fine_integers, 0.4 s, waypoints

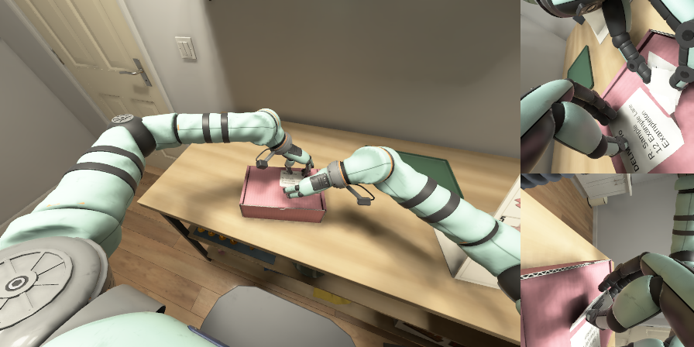R 429 55 103, 31 48 -82, -68 71 16, 25, tips 13 20 104, 18 59 105, 3 58 105. L 509 66 94, 15 0 -99, -24 97 -4, 27, tips 12 -19 105, 18 -59 106, 4 -58 105. Base. Head 21 42. Camera 135 30 513, 60 26 -76, 35 -93 -5
42888,5517,10347,-9147,24447,4948,2544,1292,2044,10450,1767,5870,10540,329,5828,10532,50944,6554,9416,-3700,29733,-297,2661,1228,-1926,10507,1766,-5865,10570,358,-5829,10489,0,0,0,3628,7383

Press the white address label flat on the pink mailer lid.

42987,5465,10273,-9146,24455,4960,2541,1304,2025,10452,1766,5815,10531,331,5787,10497,48284,5927,9285,-3854,29689,-356,2453,1287,-2161,10495,1769,-5858,10572,361,-5847,10495,4,10,-4,3628,7383
